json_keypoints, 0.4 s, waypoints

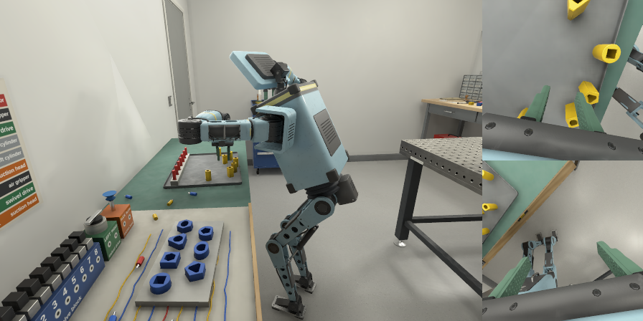R 307 -303 332, 0 0 -100, 0 -100 0, 110. L 369 169 83, 1 1 -100, -89 -46 -1, 42. Base. Camera -381 1263 528, 48 -81 -33, -87 -49 -4
{"right": {"points": [307.2, -302.9, 452.1, 307.3, -237.6, 332.3, 307.3, -367.6, 332.0]}, "left": {"points": [368.7, 168.1, 202.6, 341.7, 154.6, 82.3, 397.1, 183.3, 82.8]}, "base": [0.0, 0.0, 0.000]}

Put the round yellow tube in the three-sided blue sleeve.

{"right": {"points": [307.2, -303.3, 451.1, 307.2, -237.8, 331.4, 307.2, -367.8, 330.8]}, "left": {"points": [351.3, 74.2, 199.3, 323.4, 60.3, 79.3, 378.7, 89.1, 79.3]}, "base": [-0.1, 0.2, 0.000]}
